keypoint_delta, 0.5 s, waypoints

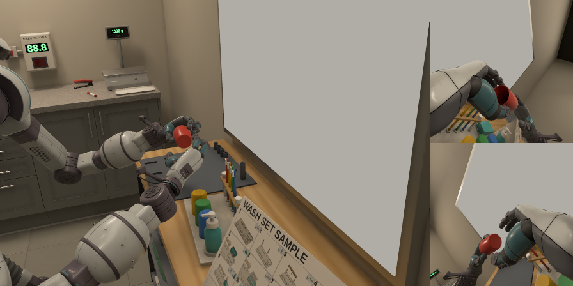R -129 481 1209, -17 0 98, 90 -41 16, 78, tips 22 9 153, 34 107 155, 9 108 155. L -143 475 1327, 17 -1 -99, -89 42 -16, 52, tips 22 -21 153, 34 -94 155, 9 -93 154. Base. Camera 762, -2 36 93, 100 5 0

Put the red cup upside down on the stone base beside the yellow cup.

R500494552493499500501495501t499500500i500500500m500500500 L500500500513493503487506498t501486498i499507499m500508498 B500500500
